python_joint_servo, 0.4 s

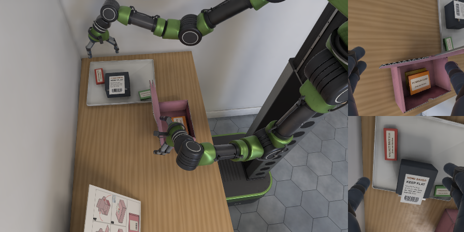R joints 13 42 65 15 -70 151, 757 -356 211, 1 -6 -100, -97 -25 0, 111, tips 0 -65 145, 12 63 147, -12 63 147. L joints 9 3 112 70 -98 84, 536 121 204, 40 -44 -80, -21 -90 38, 121, tips 0 70 145, 12 -68 146, -12 -68 146. Torso joints 721. Base. Camera 589 595 1123, -11 -52 -85, -99 14 4
right.servo_j([0.226, 0.737, 1.133, 0.270, -1.223, 2.633])
right.gripper.move(0.111)
right.move_thumb(0.000, -0.065, 0.145)
right.move_index(0.012, 0.063, 0.147)
right.move_middle(-0.012, 0.063, 0.147)
left.servo_j([0.164, 0.047, 1.950, 1.217, -1.706, 1.463])
left.gripper.move(0.121)
left.move_thumb(0.000, 0.070, 0.145)
left.move_index(0.012, -0.068, 0.146)
left.move_middle(-0.012, -0.068, 0.146)
torso.move(0.721)
base.move(0.000, 0.000, 0.000)

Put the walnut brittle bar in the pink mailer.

right.servo_j([0.227, 0.929, 0.754, 0.193, -0.999, 2.704])
right.move_index(0.012, 0.064, 0.147)
left.servo_j([0.164, 0.046, 1.953, 1.218, -1.707, 1.464])
left.gripper.move(0.120)
left.move_thumb(0.000, 0.069, 0.145)
